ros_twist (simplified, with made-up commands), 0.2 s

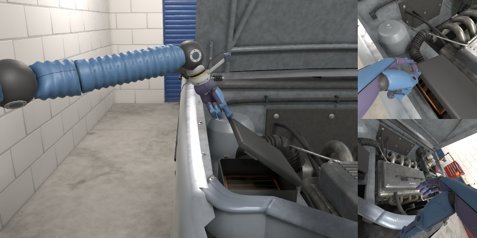R 819 -267 1181, 0 0 -100, 100 0 0, 116, tips 15 -27 139, 23 111 142, 6 111 142, -11 111 137. L 980 248 931, -9 -62 -78, -76 -46 45, 0, tips 35 -90 107, 29 -130 137, 5 -31 68, -8 -28 61. Camera 212 -355 1232, 66 70 -28, 73 -69 -1

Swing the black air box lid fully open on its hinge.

right_twist: {linear: {x: -0.001, y: -0.007, z: -0.001}, angular: {x: 0.00, y: 0.00, z: 0.00}}
right_gripper: {position: 0.116}
right_thumb: {thumb_x: 0.000, thumb_y: 0.000, thumb_z: 0.000}
right_index: {index_x: 0.000, index_y: 0.000, index_z: 0.000}
right_middle: {middle_x: 0.000, middle_y: 0.000, middle_z: 0.000}
right_ring: {ring_x: 0.000, ring_y: 0.000, ring_z: 0.000}
left_twist: {linear: {x: 0.064, y: 0.137, z: 0.012}, angular: {x: -0.49, y: -0.51, z: -0.03}}
left_gripper: {position: 0.000}
left_thumb: {thumb_x: 0.000, thumb_y: 0.000, thumb_z: 0.000}
left_index: {index_x: 0.003, index_y: 0.022, index_z: 0.003}
left_middle: {middle_x: 0.000, middle_y: 0.000, middle_z: 0.000}
left_ring: {ring_x: 0.000, ring_y: 0.000, ring_z: 0.000}
